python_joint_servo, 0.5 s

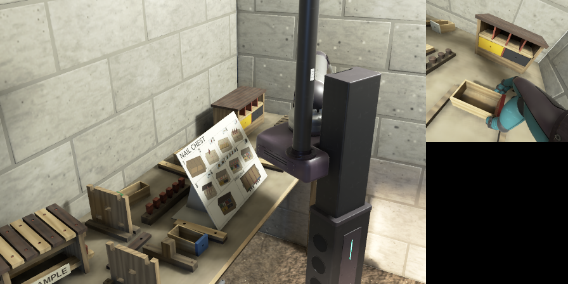R joints 47 87 -22 36 -116 -78 84, 510 -405 66, -13 28 -95, 91 42 0, 54, tips 15 12 124, 24 81 125, 7 81 125, -10 41 57, -22 41 52. Torso joints 826. Base. Camera -926 1011 930, 76 -49 -43, -55 -83 -3
arm.servo_j([0.823, 1.522, -0.382, 0.636, -2.016, -1.366, 1.467])
arm.gripper.move(0.054)
arm.move_thumb(0.015, 0.012, 0.124)
arm.move_index(0.024, 0.081, 0.125)
arm.move_middle(0.007, 0.081, 0.125)
arm.move_ring(-0.010, 0.041, 0.057)
arm.move_little(-0.022, 0.041, 0.052)
torso.move(0.826)
base.move(0.000, 0.000, 0.000)

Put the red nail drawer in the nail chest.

arm.servo_j([0.734, 1.245, -0.322, 1.115, -1.784, -0.988, 1.692])
arm.gripper.move(0.039)
arm.move_thumb(0.015, 0.024, 0.123)
arm.move_index(0.023, 0.074, 0.125)
arm.move_middle(0.006, 0.076, 0.124)
arm.move_ring(-0.011, 0.042, 0.057)
arm.move_little(-0.021, 0.041, 0.052)
torso.move(0.823)
